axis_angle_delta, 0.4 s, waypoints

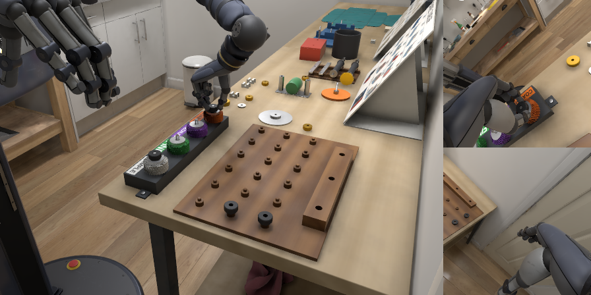R 440 -279 331, 0 0 -100, 100 0 0, 96, tips 15 -12 123, 21 106 124, 4 106 125, -13 107 122, -28 104 102. L 443 243 75, 0 0 -100, 96 -29 0, 14, tips 25 -32 123, 23 -66 126, 5 -57 123, -10 -42 57, -22 -41 51. Base. Camera 703 -587 472, -24 83 -51, 96 27 -1

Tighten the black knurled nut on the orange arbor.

right position: 0.0 0.1 0.0; rotation: -0.74 -0.67 -0.07 0.1
left position: 0.0 0.4 0.0; rotation: 0.06 -0.16 -0.99 1.1; gripper: 2.4; thumb: 0.0 0.6 0.0; index: 0.0 -0.6 0.0; middle: 0.0 -0.6 0.0; ring: 0.1 0.0 0.0; little: 0.1 0.1 0.1
base: 0.0 0.0 0.0
